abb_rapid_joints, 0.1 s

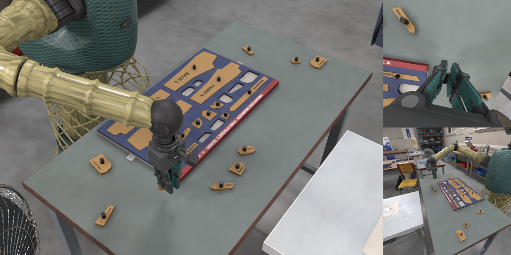R joints 132 58 40 95 -70 -76 35, 749 -483 68, 0 -1 -100, -17 -98 1, 11. Torso joints 490. Base. Camera 1214 -1047 996, -40 58 -71, 83 56 -1
MoveAbsJ [131.9,57.8,39.5,95.1,-70.3,-75.9,35.4], vmax, fine, tool0;
g_MoveTo 10.7;
Set_torso [489.7];
Set_base [0.0,0.0,0.0];

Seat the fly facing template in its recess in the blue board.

MoveAbsJ [130.3,57.6,42.7,97.9,-71.1,-76.4,18.3], vmax, fine, tool0;
g_MoveTo 0.2;
